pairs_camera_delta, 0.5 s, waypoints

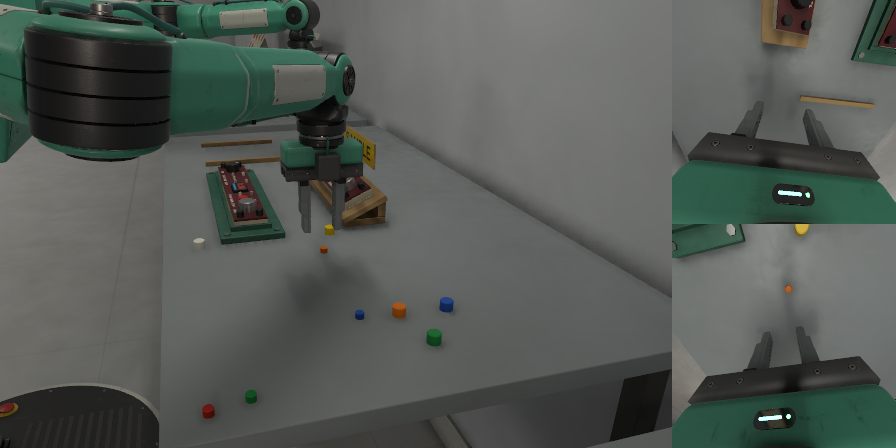R -21 -3 823, -1 93 37, 96 -9 25, 36. L -81 -292 1359, 0 93 38, -98 8 -20, 60. Base. Camera 1179, 0 -93 -37

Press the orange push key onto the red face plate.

R: position x=+94 y=+60 z=-111 rotation rx=-0.1 ry=+0.1 rz=-0.1 | L: position x=+0 y=+0 z=+0 rotation rx=+0.1 ry=+0.0 rz=+0.0 | base forward=+0 left=+0 turn_left=+0.0
